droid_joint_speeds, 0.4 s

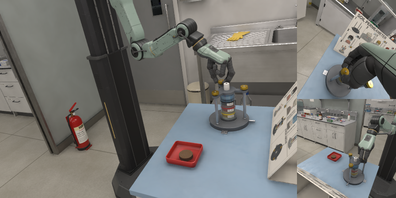R joints 8 10 103 8 -78 -12, 632 -29 169, 0 0 -100, 100 9 0, 18, tips 17 38 148, 31 75 149, 8 76 149, -13 50 68. Torso joints 826. Base. Camera 1066 -915 562, -65 65 -40, 75 64 -19

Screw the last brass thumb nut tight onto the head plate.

[-0.30, -0.02, 0.04, -0.80, -0.07, 1.21, 0.98, 0.003, 0.019, -0.007, 0.000, -0.015, -0.004, 0.001, -0.008, -0.002, 0.000, 0.005, -0.001, 0.000, 0.000, 0.000, -0.002]
